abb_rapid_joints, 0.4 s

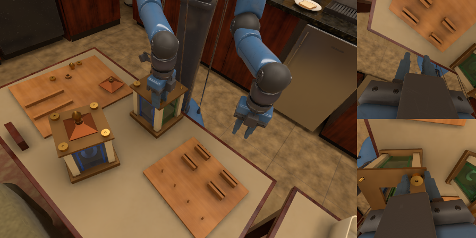R joints -36 25 70 0 -95 -43, 486 83 194, -1 0 -100, 98 -18 -1, 34. L joints 21 16 88 0 -104 -21, 502 379 220, 0 0 -100, 1 -100 0, 28. Torso joints 836. Base. Camera 992 280 765, -62 -14 -77, -37 92 13
T_ROB_R: MoveAbsJ [-36.3,24.8,70.4,0.2,-95.4,-43.1], vmax, fine, tool0;
T_ROB_R: g_MoveTo 34.2;
T_ROB_L: MoveAbsJ [21.2,15.9,88.3,0.1,-104.1,-20.7], vmax, fine, tool0;
T_ROB_L: g_MoveTo 28.1;
Set_torso [835.9];
Set_base [0.0,0.0,0.0];

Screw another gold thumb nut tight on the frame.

T_ROB_R: MoveAbsJ [-36.4,24.8,70.4,0.0,-95.6,-95.9], vmax, fine, tool0;
Set_base [0.0,0.1,0.0];
